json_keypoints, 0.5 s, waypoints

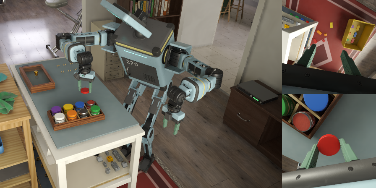R 499 -148 109, 0 1 -100, 31 -95 -1, 52. L 549 435 117, 0 0 -100, 32 95 -1, 62. Base. Camera 1720 802 1072, -76 -36 -53, -48 87 9
{"right": {"points": [499.0, -148.9, 228.6, 488.0, -113.4, 108.9, 510.6, -182.2, 108.3]}, "left": {"points": [549.8, 435.1, 236.6, 562.3, 473.6, 116.4, 536.2, 395.6, 116.8]}, "base": [0.0, 0.0, 0.000]}

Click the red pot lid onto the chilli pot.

{"right": {"points": [536.8, -79.0, 229.4, 527.9, -47.9, 109.7, 547.4, -107.2, 109.1]}, "left": {"points": [549.7, 435.2, 236.9, 562.3, 473.6, 116.7, 536.2, 395.5, 117.2]}, "base": [0.1, 0.1, 0.000]}
